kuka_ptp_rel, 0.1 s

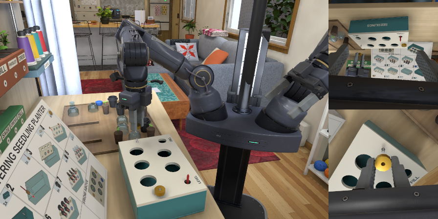R joints -119 -41 -100 99 -59 86 -50, 441 -318 1008, 1 0 -100, -98 17 -1, 25. L joints -2 -3 8 118 23 47 -72, 386 87 1123, 28 -62 -73, 91 40 0, 110. Torso joints 527. Base. Camera 1045 -21 1364, -86 -29 -41, -33 94 2

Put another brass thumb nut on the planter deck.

R: PTP_REL {A1 0.02, A2 -0.67, A3 -0.66, A4 0.64, A5 -0.80, A6 -0.85, A7 0.39}
R: GRIP(15.5)
